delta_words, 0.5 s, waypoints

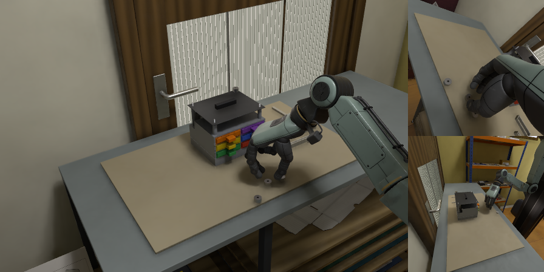R 129 605 780, 0 100 1, -91 0 41, 26, tips 19 34 148, 31 79 150, 8 78 149, -13 48 80. Base. Camera 654, -3 53 85, 100 6 0

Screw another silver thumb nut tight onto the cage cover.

R down 24 near 1 tipaway 0 close 1t500500500i500500500m500500500r500500500 B500500500
